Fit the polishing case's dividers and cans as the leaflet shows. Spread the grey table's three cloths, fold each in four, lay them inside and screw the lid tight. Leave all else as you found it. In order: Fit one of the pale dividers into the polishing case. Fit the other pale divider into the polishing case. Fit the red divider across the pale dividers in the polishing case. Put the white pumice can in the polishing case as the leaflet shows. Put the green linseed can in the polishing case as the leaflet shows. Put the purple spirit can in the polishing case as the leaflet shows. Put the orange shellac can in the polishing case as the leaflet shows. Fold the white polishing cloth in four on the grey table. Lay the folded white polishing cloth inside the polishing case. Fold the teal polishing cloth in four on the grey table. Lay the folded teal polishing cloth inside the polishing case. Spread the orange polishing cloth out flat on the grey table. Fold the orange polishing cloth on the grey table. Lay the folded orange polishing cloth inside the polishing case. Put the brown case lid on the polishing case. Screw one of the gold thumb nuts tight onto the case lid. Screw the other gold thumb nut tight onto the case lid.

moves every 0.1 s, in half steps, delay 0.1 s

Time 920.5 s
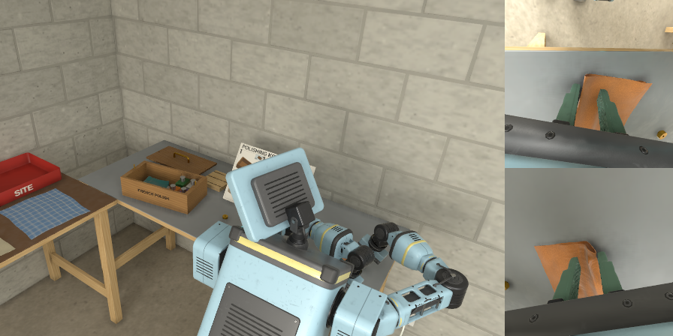C528 R628779570478595521569531435026e670725486 L595779530477595521430469565026e552728573

R500462498484502484500 L502460500484500484500e473460529
R500450500481500479504 L498452500481500479504e463456537
R494442506481500479500 L496446504481500479500e455446539
R490450506482500482500 L492448508482500482500e455458537
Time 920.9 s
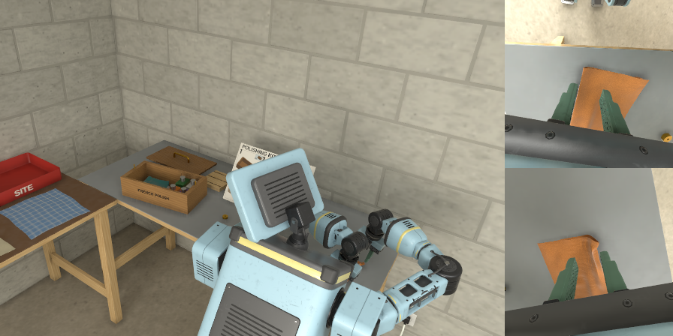C528 R628769570491599508572512431033e665716495 L594769531491599509427487567033e544719580

R492456508486500486500 L492454508486500486500
R494470508490500490500 L492470506490500492500
R496484504494500494500 L496484504494500496500
R498492502498500498503 L500494502498500498503
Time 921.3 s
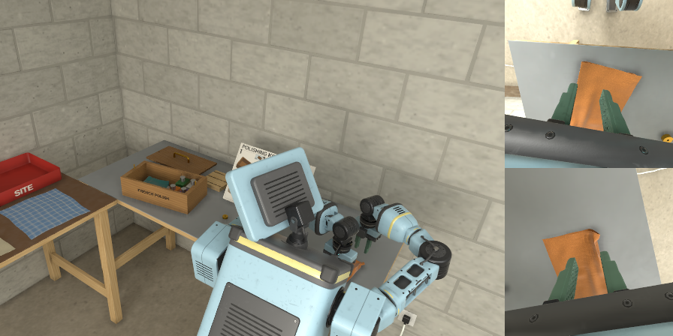C528 R626762571500600500572501431033e659710501 L593761532499600501427499568033e538716585

R500498500
L500500500
hold
hold
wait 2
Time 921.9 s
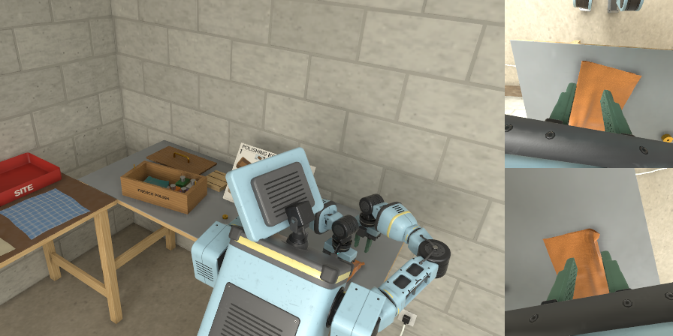C528 R626761571500600500572501431036e659710501 L593761532499600501427499568036e538716585

R500500498500504500500 L500500504500504500500
R500500494498508502504 L498500510500510498504
R500500488498516502500 L494500518500516498500
R500500484498524502505 L491500524502522498509
R499500480498528504500 L491500528502528496500
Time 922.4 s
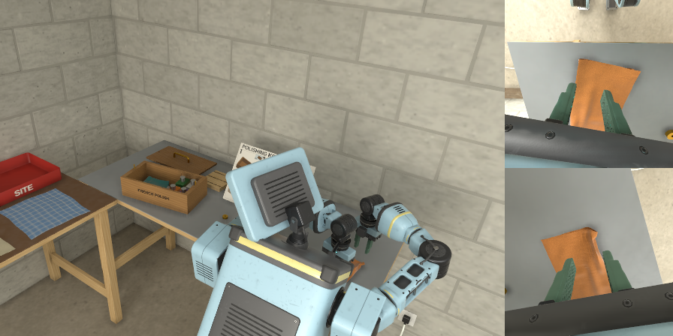C528 R626761570499600499565500424044e660710499 L592761535500600501433499575036e535717587

R499500478498532504505 L491500534502532496513
R501500478498534504500e513494476 L489500536502534496500
R499500476498534504504e511494480 L489500536502534496515
R499500476498534504500e513496476 L489500536502534498500
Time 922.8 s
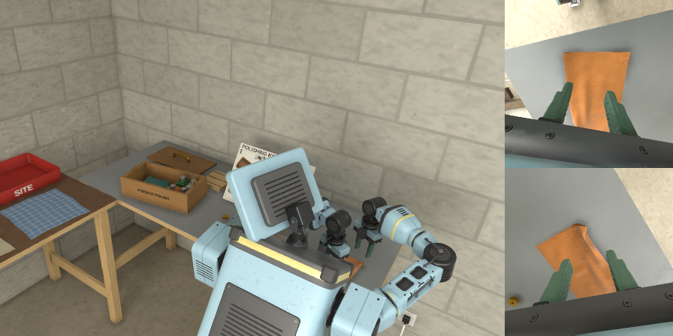C528 R626761564495600498542501409053e663710495 L590761543504600502457500590053e529719591

R497500478498534504504 L491502534502534498504
R493504480498534504500 L497504532502534496500
R488506482500534504503 L501504530500534496503
R484506484500534506500 L503506528500534496500e478504511
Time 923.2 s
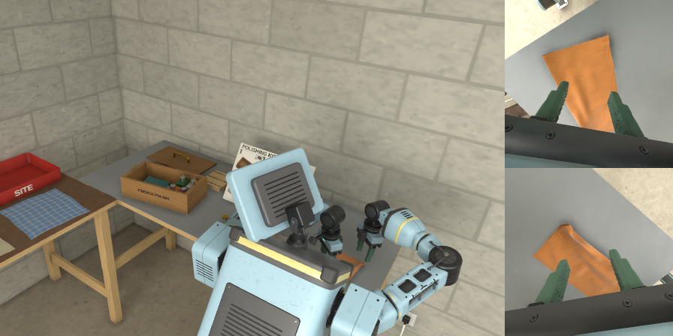C528 R625762560492600499520501402060e665710491 L589762550507600502478500598060e524721595

R482506484500534506503 L505508526500534494503
R480508483500534506500 L507508526500534494500
R478510485500532506503 L509510526500534494503
R478508485500532506500e504496488 L509508526500534494500
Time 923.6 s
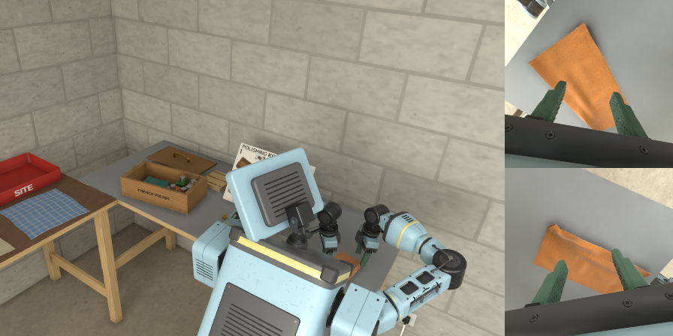C528 R621763556488599502494501400066e667710488 L590763555511599499505500600066e519724597

R480508485500534506500e504492486 L507508526500534496500
R480510489500534506500 L509510522498534496500
R480514491502534506503 L512514518498534496503
R478516493502534504500 L512516516498534496500
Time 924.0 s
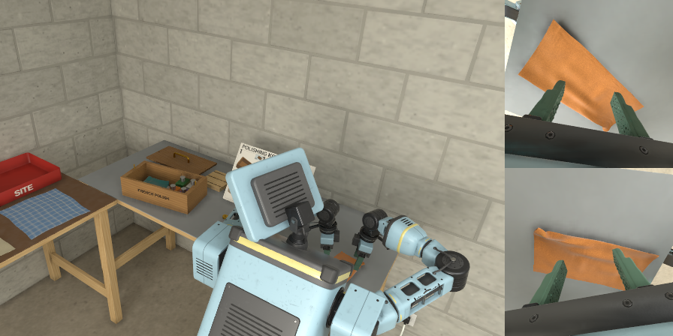C528 R616766554485599505468500405069e668710485 L592766561514599495531501595069e517727598

R478518495502534504500 L512518512498534496500
R478518497502534504500 L512518510498534496500
R480518497502534504500 L512520510498532496500
R482518500502530504500e498496502 L510518508498530498500
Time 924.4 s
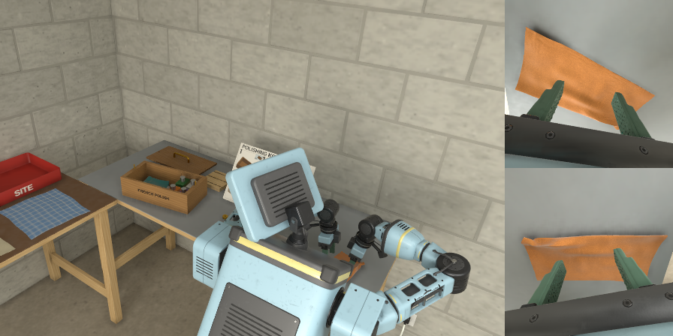C528 R611770553484598512442500418069e668711485 L595770564515598489557501582069e517731598

R484516500502524502503 L508514508498526498503
R488508500502518502500 L506510506500518498500
R492506500500512502500 L504506504500512498500
hold
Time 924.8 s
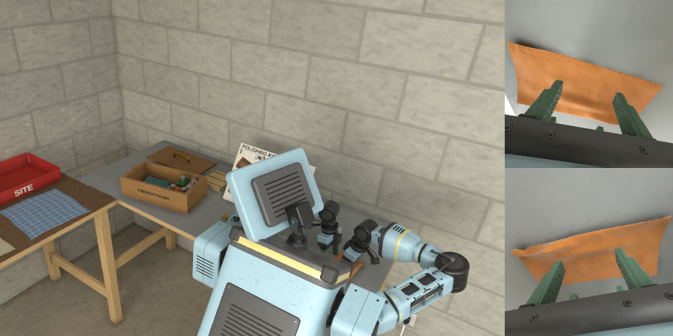C528 R609772553485598515431500427072e668710486 L597772565514598487568500574072e517733598

hold
R498500500500500500500 L500500500
hold
R500500500
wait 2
R500504500 L500504500
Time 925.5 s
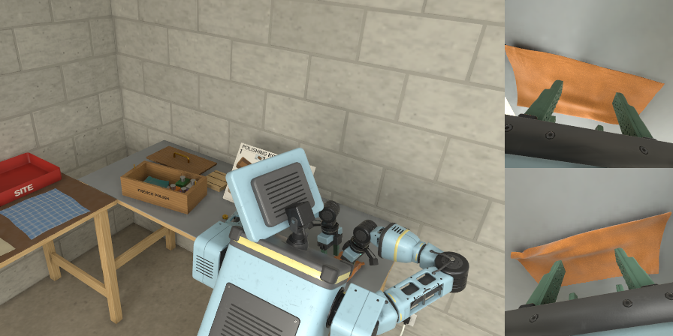C528 R608773552485598515430500428072e668710486 L597773565514598486569500573072e517734598

R500508500 L500508500
R500514502 L500516500
R500520502 L500522498
R500526502 L500528498
